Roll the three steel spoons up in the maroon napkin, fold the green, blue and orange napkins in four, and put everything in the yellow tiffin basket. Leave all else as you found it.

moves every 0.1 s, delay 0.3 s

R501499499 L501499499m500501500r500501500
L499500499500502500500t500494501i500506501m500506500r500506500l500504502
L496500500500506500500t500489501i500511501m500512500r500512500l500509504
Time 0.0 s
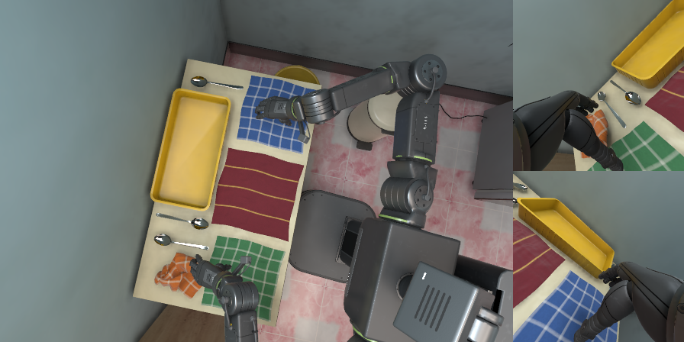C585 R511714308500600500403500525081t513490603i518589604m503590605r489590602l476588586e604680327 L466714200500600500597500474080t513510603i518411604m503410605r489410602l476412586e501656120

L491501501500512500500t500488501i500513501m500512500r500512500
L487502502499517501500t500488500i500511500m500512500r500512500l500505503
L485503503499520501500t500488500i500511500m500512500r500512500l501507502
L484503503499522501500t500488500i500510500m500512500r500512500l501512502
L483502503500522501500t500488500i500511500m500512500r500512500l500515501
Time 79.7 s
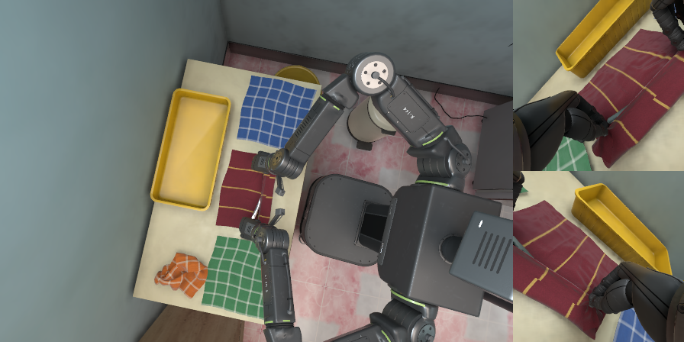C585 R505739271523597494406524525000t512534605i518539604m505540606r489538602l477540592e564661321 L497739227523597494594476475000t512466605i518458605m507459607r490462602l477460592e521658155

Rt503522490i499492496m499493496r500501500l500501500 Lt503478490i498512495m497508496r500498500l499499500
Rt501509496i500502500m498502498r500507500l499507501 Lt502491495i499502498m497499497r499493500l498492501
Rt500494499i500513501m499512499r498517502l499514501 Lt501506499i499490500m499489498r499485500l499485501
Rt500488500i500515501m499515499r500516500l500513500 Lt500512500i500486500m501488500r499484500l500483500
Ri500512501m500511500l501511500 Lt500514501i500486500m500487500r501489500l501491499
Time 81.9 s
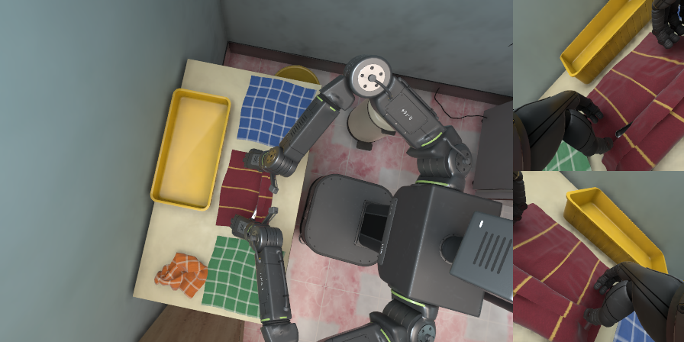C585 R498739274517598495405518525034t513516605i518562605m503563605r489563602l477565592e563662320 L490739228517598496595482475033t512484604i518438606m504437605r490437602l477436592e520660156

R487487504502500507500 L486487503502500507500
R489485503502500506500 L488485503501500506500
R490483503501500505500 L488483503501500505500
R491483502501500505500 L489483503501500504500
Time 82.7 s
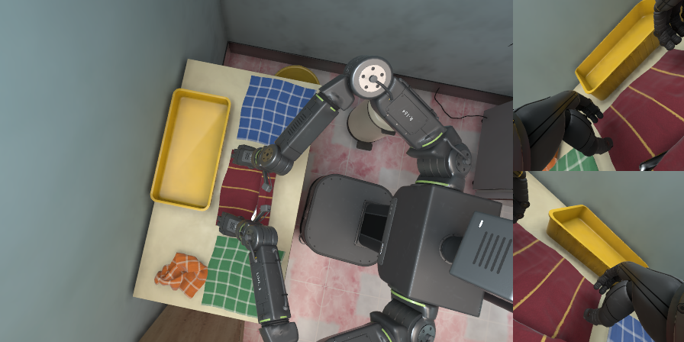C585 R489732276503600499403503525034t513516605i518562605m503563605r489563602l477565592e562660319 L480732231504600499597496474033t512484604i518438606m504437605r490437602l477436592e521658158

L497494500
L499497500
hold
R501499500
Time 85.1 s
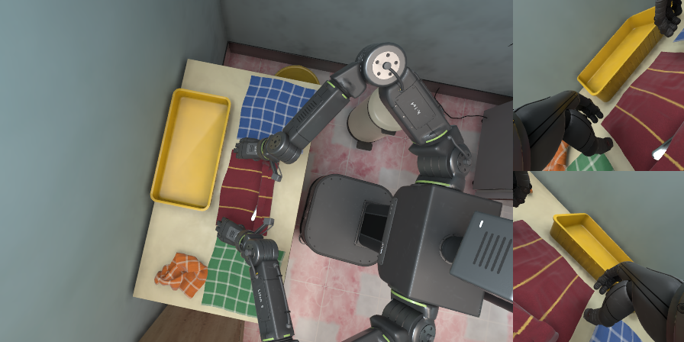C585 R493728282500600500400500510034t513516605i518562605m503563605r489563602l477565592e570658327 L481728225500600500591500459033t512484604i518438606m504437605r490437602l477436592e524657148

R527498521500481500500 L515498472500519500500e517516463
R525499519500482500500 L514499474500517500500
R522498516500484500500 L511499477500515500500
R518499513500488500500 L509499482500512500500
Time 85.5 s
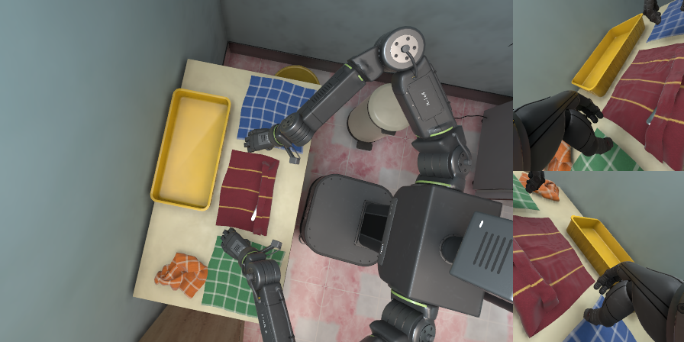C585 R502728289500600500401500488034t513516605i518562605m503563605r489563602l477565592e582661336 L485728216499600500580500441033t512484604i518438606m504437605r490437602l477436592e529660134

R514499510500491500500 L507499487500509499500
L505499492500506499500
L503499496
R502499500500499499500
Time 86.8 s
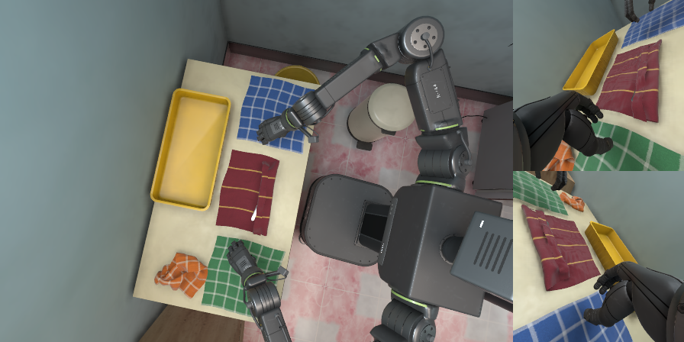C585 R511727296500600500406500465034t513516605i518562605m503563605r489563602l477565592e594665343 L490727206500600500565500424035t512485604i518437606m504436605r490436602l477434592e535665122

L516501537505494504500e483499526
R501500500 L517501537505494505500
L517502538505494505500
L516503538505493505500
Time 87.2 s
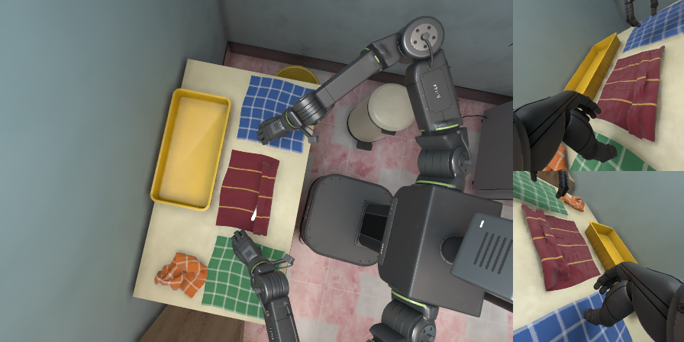C585 R511727296500600500406500466034t513516605i518562605m503563605r489563602l477565592e594665343 L493728215497600503568504427056t512495604i518426606m504427605r490425602l477425592e532665127

L515504538505493505500
L515505537505492505500
L514507537505491505500e482511541
L513510537505488506500e483512547
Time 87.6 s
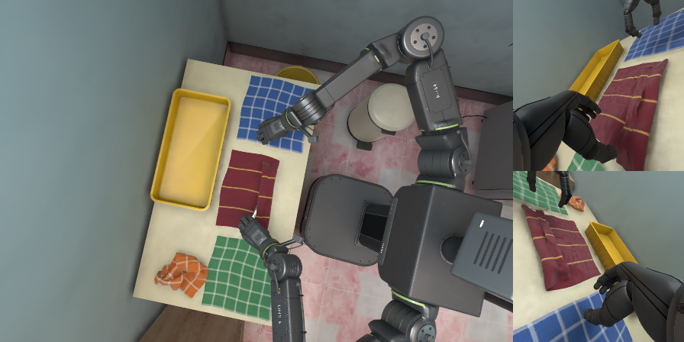C585 R511727296500600500406500466034t513516605i518562605m503563605r489563602l477565592e594665343 L498728228491599508573512433057t512496604i518426606m504427605r490426602l477426592e526666136

L510514535505487506500
L507518529504488505500
L503519522503491504500
L500518514
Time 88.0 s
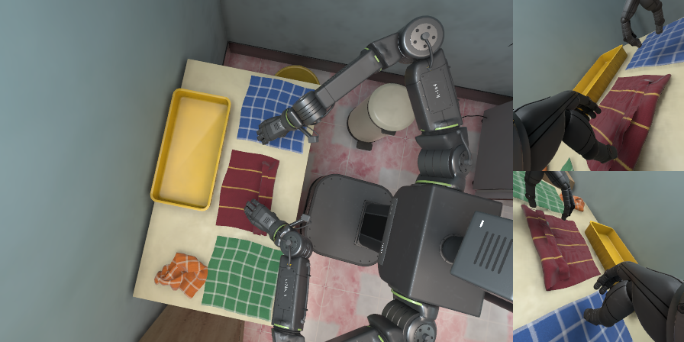C585 R511727296500600500406500466034t513516605i518562605m503563605r489563602l477565592e594665343 L502730238485598511578518440057t512496604i518426606m504427605r490426602l477426592e520669149

L499516507
L499510502
hold
L500501499
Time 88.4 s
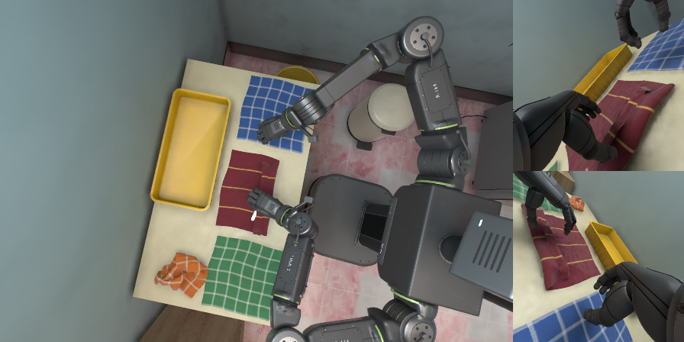C585 R511727296500600500406500466034t513516605i518562605m503563605r489563602l477565592e594665343 L503737249478597512584525451057t512496604i518426606m504427605r490426602l477426592e517675161

hold
hold
hold
hold
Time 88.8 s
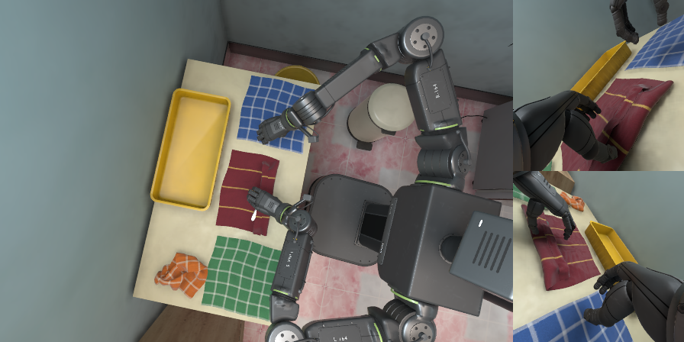C585 R511727296500600500406500466034t513516605i518562605m503563605r489563602l477565592e594665343 L503740249478597513584525452057t512496604i518426606m504427605r490426602l477426592e516677162

L500499499
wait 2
L499499499
L497499499
L495499500
L494499501
L493499502
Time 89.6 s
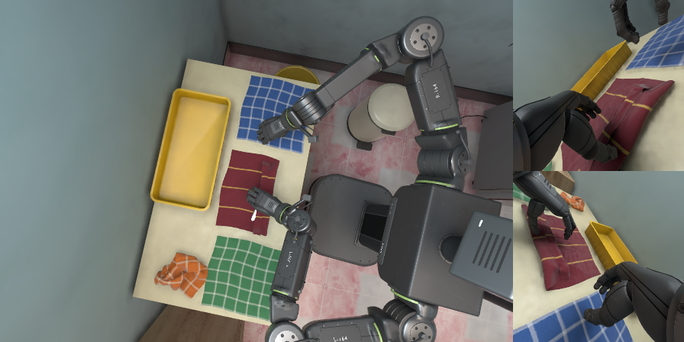C585 R511727296500600500406500466034t513516605i518562605m503563605r489563602l477565592e594665343 L502739249478597513584525452057t512496604i518426606m504427605r490426602l477426592e516677162

L493499502
L492499501
L492498501
L493497501
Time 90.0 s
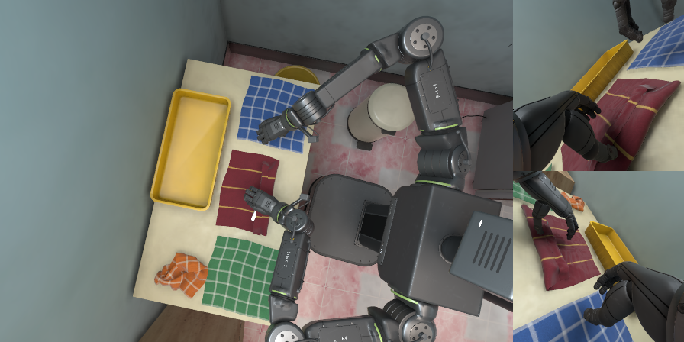C585 R511727296500600500406500466034t513516605i518562605m503563605r489563602l477565592e594665343 L500739250478597513584525452057t512496604i518426606m504427605r490426602l477426592e516677162

L493496501e500496502
L494496501e500495502
L495496500
L497497500
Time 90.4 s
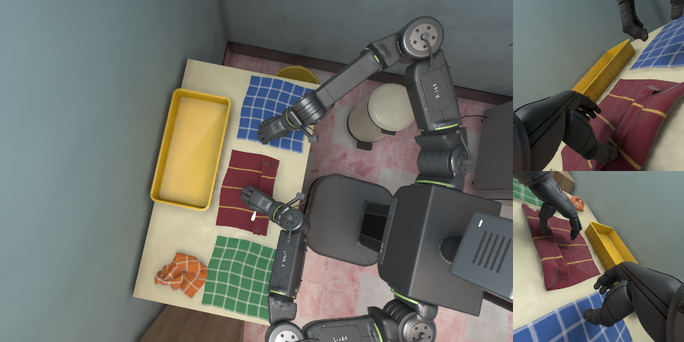C585 R511727296500600500406500466034t513516605i518562605m503563605r489563602l477565592e594665343 L497739251478597513584525452057t512496604i518426606m504427605r490426602l477426592e516677162

L498497500
hold
hold
hold
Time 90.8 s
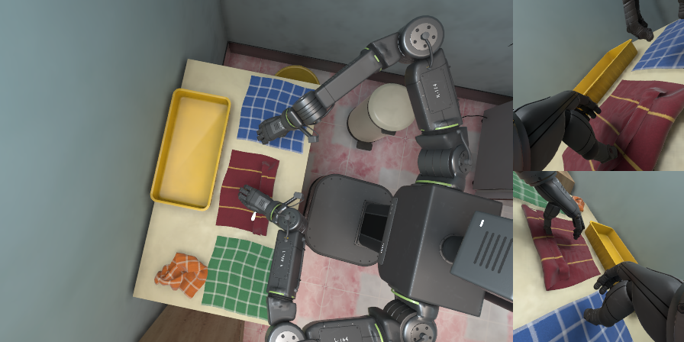C585 R511727296500600500406500466034t513516605i518562605m503563605r489563602l477565592e594665343 L496738251478597513584525452057t512496604i518426606m504427605r490426602l477426592e516676163

Rt500498500i500503500m500502500r500503500l500503500 L500497498
Rt500495500i500505500m500505500r500505500l500505500 L501494497
L501490495
R501499498 L502488493
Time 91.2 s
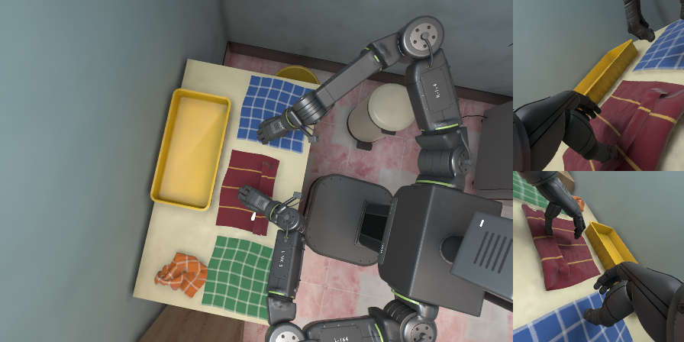C585 R511727296500600500406500466034t513516605i518563605m503563605r489563602l477565592e594665343 L495738251478597513584525452057t512496604i518426606m504427605r490426602l477426592e516676163

R500500494500503501500 L502487491
R498501488500507503500 L501488489500501500500
R497502480499512505500 L500491487500503500500
R496503474499515506500 L500493485500504499500
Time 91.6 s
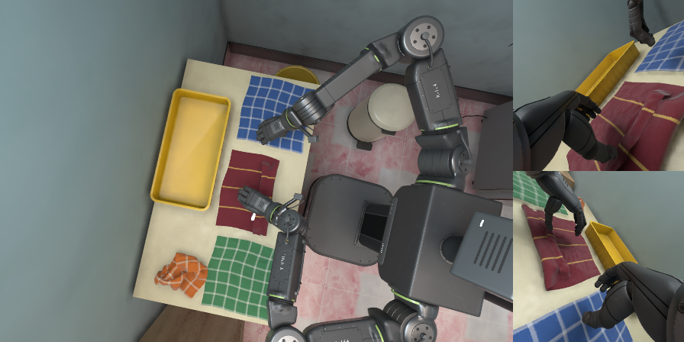C585 R511727296500600500406500466043t512511605i518567605m503567605r489568602l477569592e594665343 L495735250478597513584525452057t512496604i518426606m504427605r490426602l477426592e517674161

R495503471499518507500 L500495484499504499500
R494503470499518508500 L499496483499504499500
R495504472499519508500 L499498483499504499500e505495482
R495506474499519509500 L499498483499505499500e506494481
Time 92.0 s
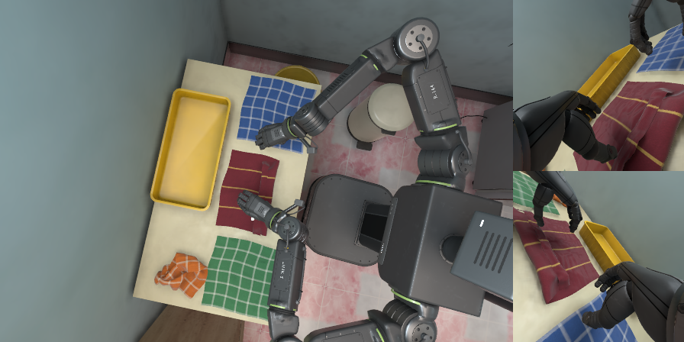C585 R510728291496600499403496476044t512511605i518567605m503568605r489568602l477569592e591665342 L495732247478597513583525450057t512496604i518426606m504427605r490426602l477426592e518672156

R496508477499519509500 L499498483499505499500
R496509480500519509500 L499498484499505499500
R497512483500518509500 L499499484499505498500
R497516486501518509500e469513480 L499499484500505498500
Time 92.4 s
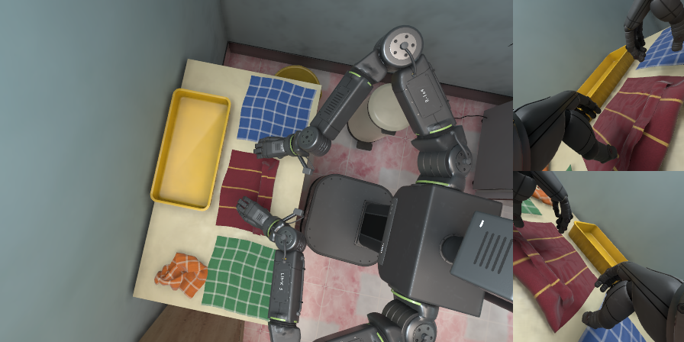C585 R507730281487599501401487499044t512511605i518567605m503568605r489568602l477569592e583666338 L495731241480597513580524445057t512496604i518426606m504427605r490426602l477426592e519671150

R498519490501514507500 L499499485500504499500
R498521493501509505500 L499499487500503499500
R499518497 L500500490499503499500
R500515499500502501500 L500500493
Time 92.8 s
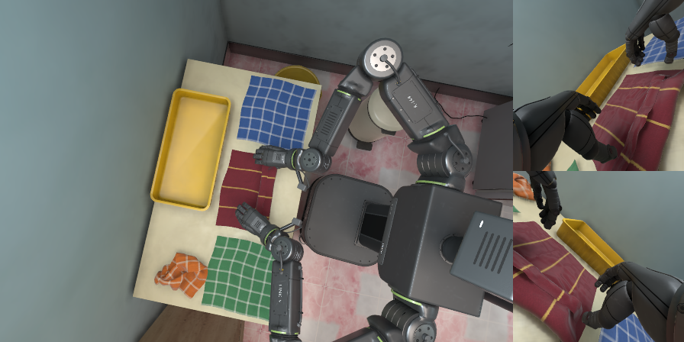C585 R506734276478597505405477519044t512511605i518567605m503568605r489568602l477569592e574671333 L494731235483598513577522440057t512496604i518426606m504427605r490426602l477426592e522670144

R500509500
L501499497
R501501500
L501499499
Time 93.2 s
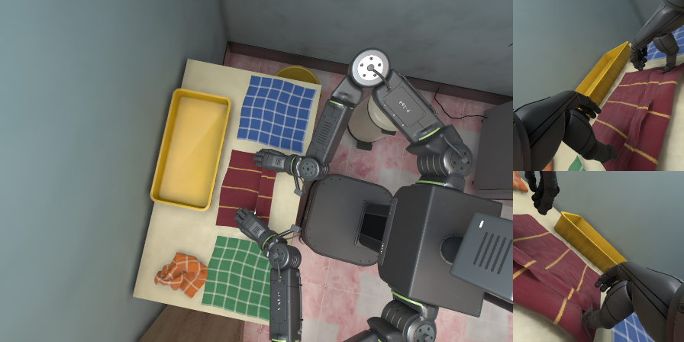C585 R505740275475597507407474525044t512511605i518567605m503568605r489568602l477569592e569675330 L494731232484598513575521438057t512496604i518426606m504427605r490426602l477426592e523670140

hold
hold
hold
hold
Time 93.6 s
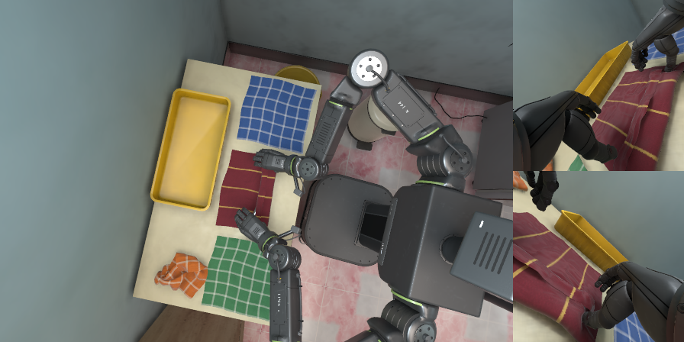C585 R505741275475597506407474525044t512511605i518567605m503568605r489568602l477569592e569675330 L494731232484598513575520438057t512496604i518426606m504427605r490426602l477426592e524670139

L501499501
hold
hold
L501500500
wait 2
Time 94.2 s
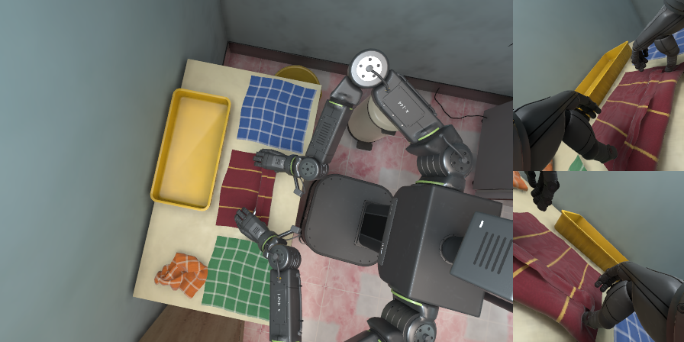C585 R505741275475597506407474525044t512511605i518567605m503568605r489568602l477569592e569675330 L494731232484598513575520438057t512496604i518426606m504427605r490426602l477426592e524670139

R501500500
R500502500
R500503500
R500504500
R500505500
R499505500
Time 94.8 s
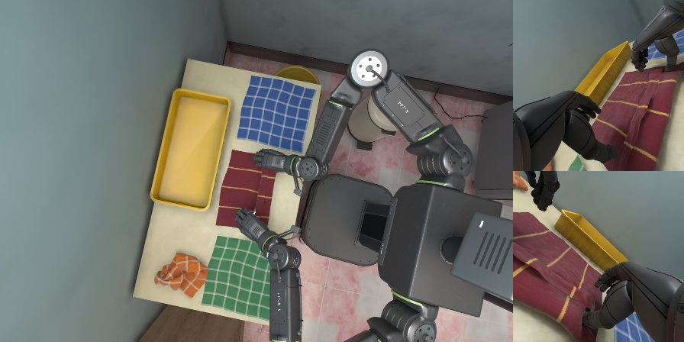C585 R505741275475597506407474525044t512511605i518567605m503568605r489568602l477569592e569675330 L494731232484598513575520438057t512496604i518426606m504427605r490426602l477426592e523670139

R498504501
R497502501
R496501501
R496500501
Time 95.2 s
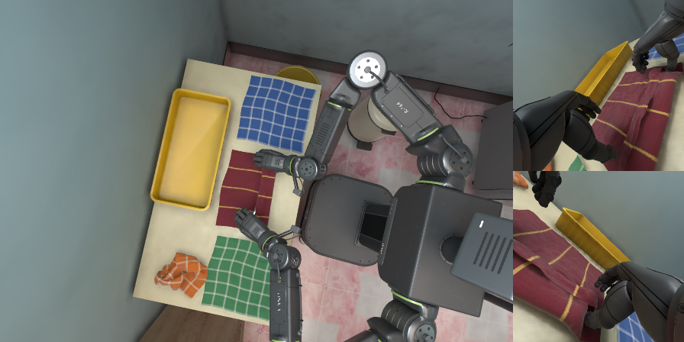C585 R504743275475597506407474525044t512511605i518567605m503568605r489568602l477569592e568677330 L494731232484598513575520438057t512496604i518426606m504427605r490426602l477426592e523670139

R495499501
R495499501
R495499501
R495499501
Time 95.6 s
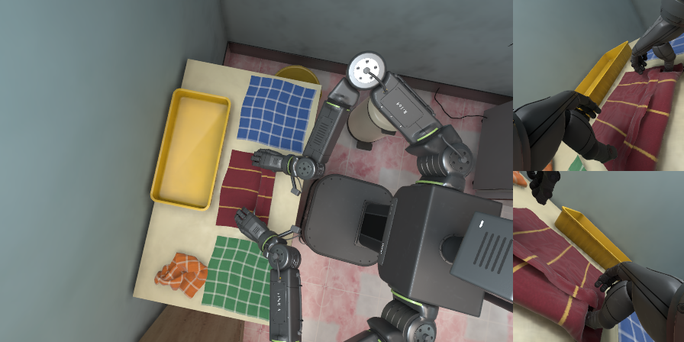C585 R503744276475597506407474525044t512511605i518567605m503568605r489568602l477569592e568677329 L494731232484598513575520438057t512496604i518426606m504427605r490426602l477426592e523670139

R496499501
R497499501
R497499501
hold
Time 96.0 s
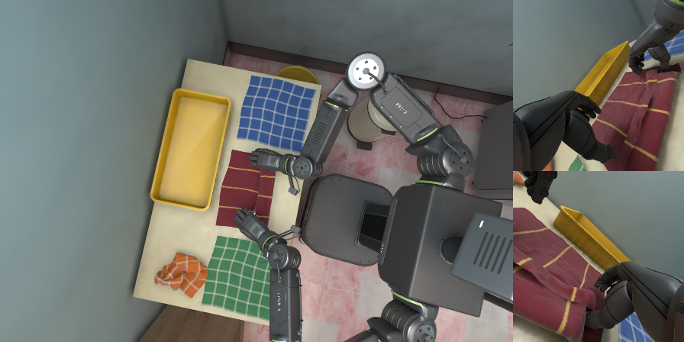C585 R501744276475597507407474525044t512511605i518567605m503568605r489568602l477569592e568677329 L494731232484598513575520438057t512496604i518426606m504427605r490426602l477426592e523670139

hold
hold
hold
R500499500
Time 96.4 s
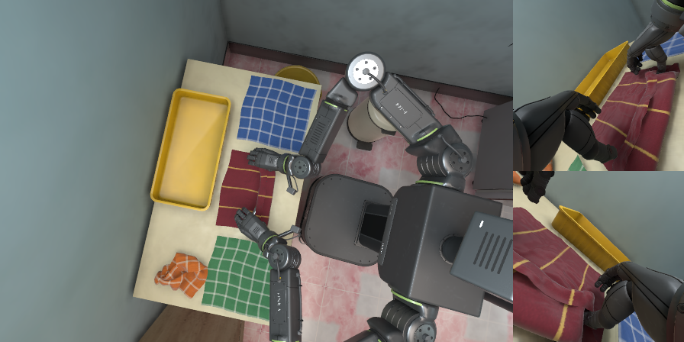C585 R500744276475597506407474525044t512511605i518567605m503568605r489568602l477569592e567677329 L494731232484598513575520438057t512496604i518426606m504427605r490426602l477426592e523670139

R499499500
R497498501
R496497501
R496497501
R496496500
R496496500
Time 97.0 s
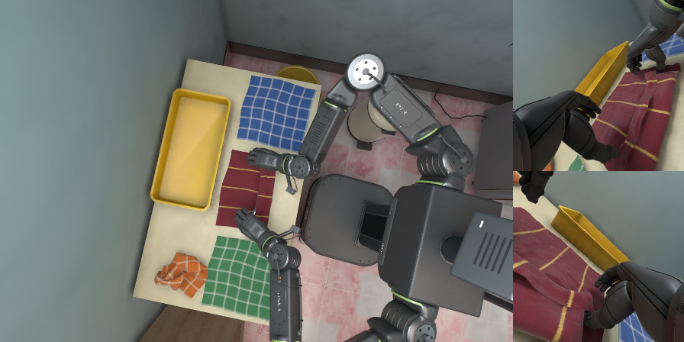C585 R499743276475597506407474525044t512511605i518567605m503568605r489568602l477569592e567677329 L494731232484598513575520438057t512496604i518426606m504427605r490426602l477426592e523670139

R496495500
R496495500
R497495500
R497495500
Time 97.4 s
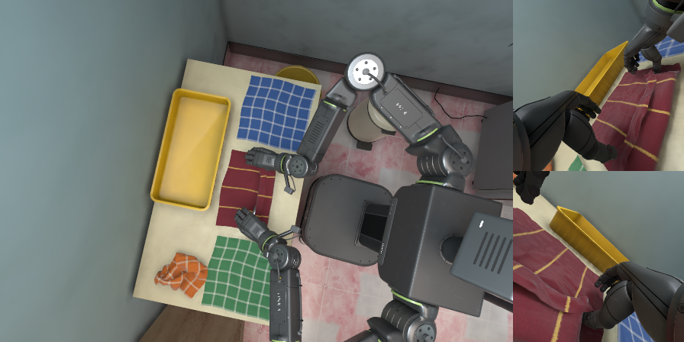C585 R498743277475597506407474525044t512511605i518567605m503568605r489568602l477569592e567676328 L494731232484598513575520438057t512496604i518426606m504427605r490426602l477426592e523670139

R498495500
R498494500
R498494499
R498495499
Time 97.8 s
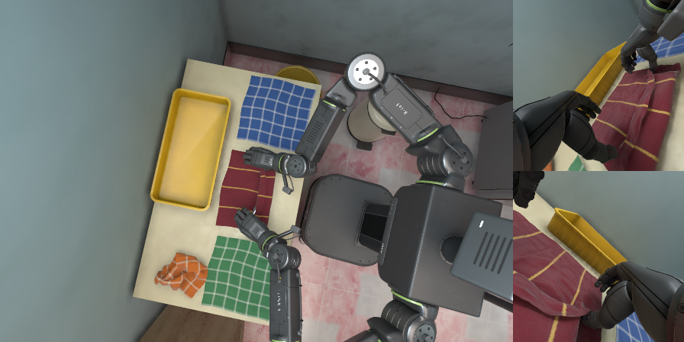C585 R496741277475597506407474525044t512511605i518567605m503568605r489568602l477569592e567675328 L494731232484598513575520438057t512496604i518426606m504427605r490426602l477426592e523670139

R498496499
R499496499
R499497499
hold
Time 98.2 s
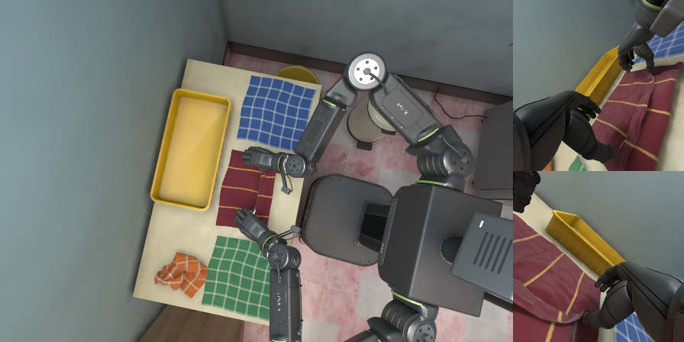C585 R495739277475597506407474525044t512511605i518567605m503568605r489568602l477569592e566675328 L494731232484598513575520438057t512496604i518426606m504427605r490426602l477426592e523670139

hold
hold
R503499499500498500500 L501499499500501500500
R505499499499495501500 L501499497
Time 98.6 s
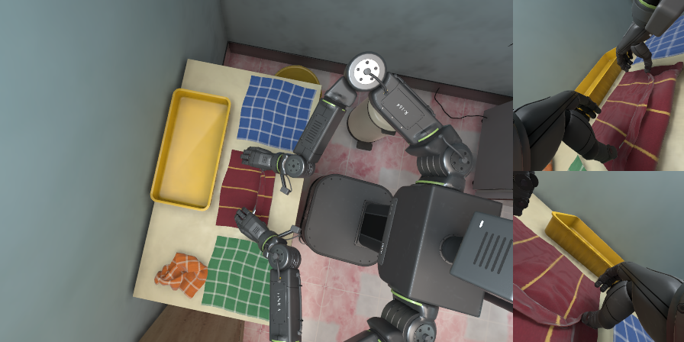C585 R495739276475597506407474525044t512511605i518567605m503568605r489568602l477569592e566674327 L494731232484598513575520438057t512496604i518426606m504427605r490426602l477426592e523670139

R507500498499491501500 L500498495
R509500498498488501500 L500498494500502500500
R509501497498487500500 L499498493499502500500
R509501496498486500500 L499498492499502500500
R508501496498486500500 L499498492499502499500
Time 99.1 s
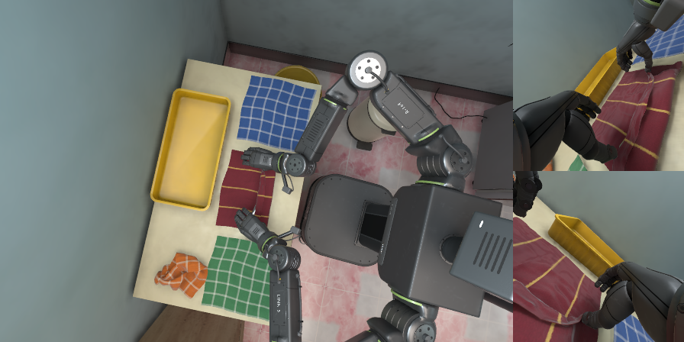C585 R496739276474596505406474521044t512511605i518567605m503568605r489568602l477569592e568674329 L494731231485598513575520437057t512496604i518426606m504427605r490426602l477426592e524670139

R507501495497486500500 L500498492500502499500
R506501493497486500500 L499499492500502499500
R504501492497486500500 L499499492499502500500
R502501490498486500500 L499499492499502500500e504494494
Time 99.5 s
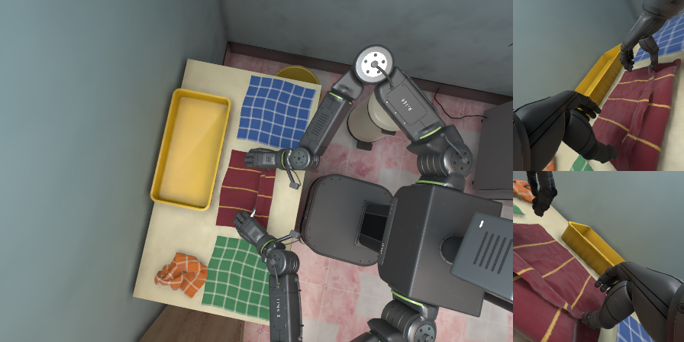C585 R498739275474597499404474507044t512511605i518567605m503568605r489568602l477569592e572675332 L493731229485598513574520435057t512496604i518426606m504427605r490426602l477426592e525669136

R500501490498486500500 L499498492499502500500
R499500490498487500500e501503501 L499498492500502499500
R498500490498489500500e500504501 L500498492499502499500
R497499490498491500500e497504498 L499498492499502499500
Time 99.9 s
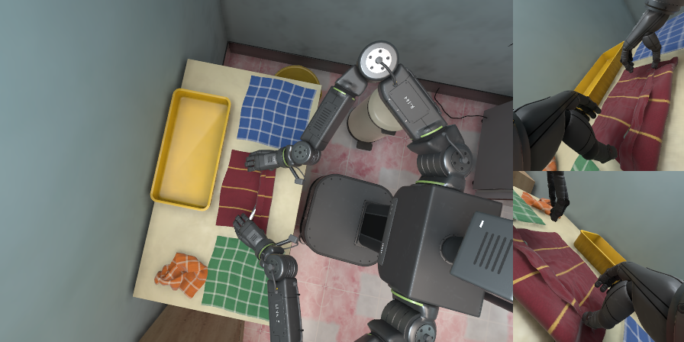C585 R499740272475596492404474492044t512511605i518567605m503568605r489568602l477569592e574675334 L493730226486598513572519433057t512496604i518426606m504427605r490426602l477426592e527668134

R497499490499493500500 L499498493499502500500
R496499489499494500500 L499499492500502499500
R495499489 L499498492500502500500
R495500490 L499498492500502499500
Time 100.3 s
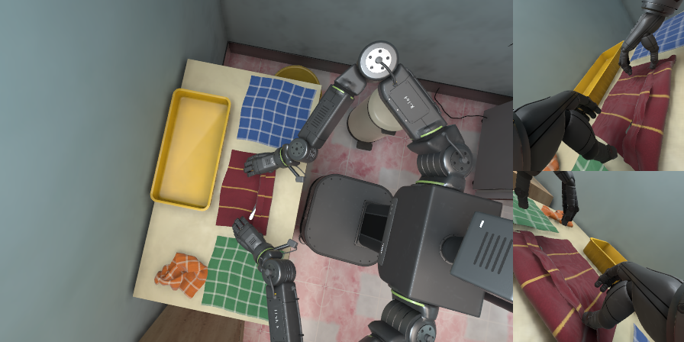C585 R499740269476596487406474480044t512511605i518567605m503568605r489568602l477569592e574676335 L492730224487598512571518431057t512496604i518426606m504427605r490426602l477426592e528667132

R495499490500499500500 L499498492499502500500
R495499490 L499498492499502499500
R495499490 L500498492499502500500
R496499490 L500498492499502499500
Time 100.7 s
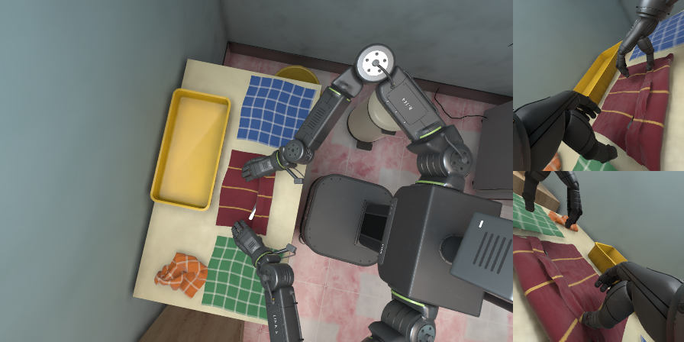C585 R497740265477596485407474475044t512511605i518567605m503568605r489568602l477569592e572675333 L492730221488599512569517430057t512496604i518426606m504427605r490426602l477426592e530666130

R497499490 L499498493499502500500
R497499489 L499498493499502499500
R497499489 L499498493500502500500
R497499489 L499499492500502499500
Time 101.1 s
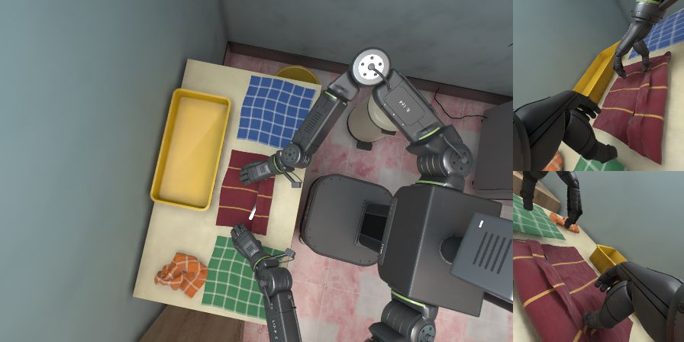C585 R495740262477596485407474475044t512511605i518567605m503568605r489568602l477569592e569675330 L491729219489599511568516428057t512496604i518426606m504427605r490426602l477426592e531666128

R498499489 L499499492500502500500
R498499490 L500498493499502500500e503505494
R498499491 L500498494499502500500e502505496
R499499494 Le501505497
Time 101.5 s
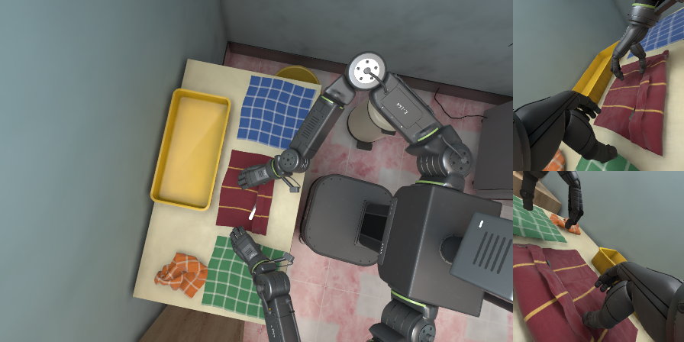C585 R494740258478596485407474475044t512511605i518567605m503568605r489568602l477569592e567676328 L491729216490599511566515426057t512496604i518426606m504427605r490426602l477426592e532665126

R499499496 L500499497
R500499497 L501499498500501500500
hold
hold
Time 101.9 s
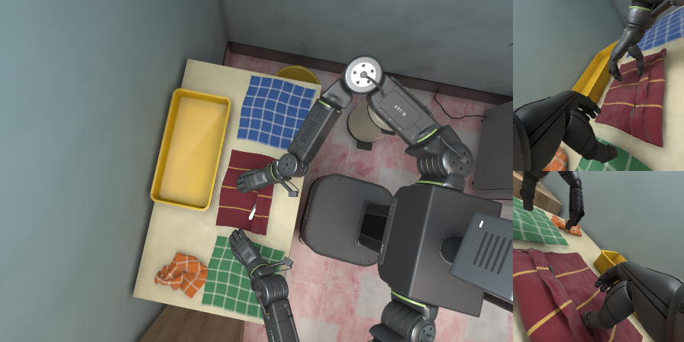C585 R493740256478596485407474475044t512511605i518567605m503568605r489568602l477569592e565676326 L490729214490599511565514425057t512496604i518426606m504427605r490426602l477426592e534666124

R501499500
hold
hold
R501495500500502501500
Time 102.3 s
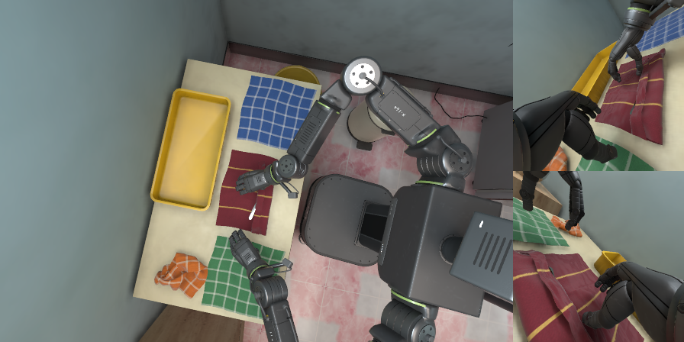C585 R493739255477596485407474475044t512511605i518567605m503568605r489568602l477569592e564676326 L490728214491599511564514424057t512496604i518426606m504427605r490426602l477426592e534667123

R502491499501504503500
R503486498501507504500
R505484497502510505500
R508485494502512506500
R512489492502512507500
R516492490502512507500
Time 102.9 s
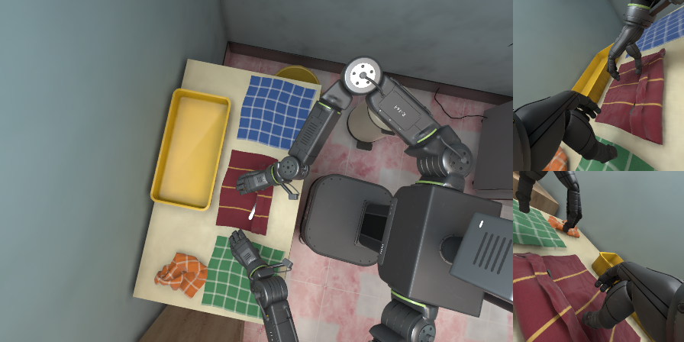C585 R493737254475596486406472478044t512511605i518567605m503568605r489568602l477569592e564676326 L490728214491599511564514424057t512496604i518426606m504427605r490426602l477426592e534667123

R519495489502512507500
R520497488502512506500e487505485
R519500488502512506500e484501480
R517506490502510505500e483494477
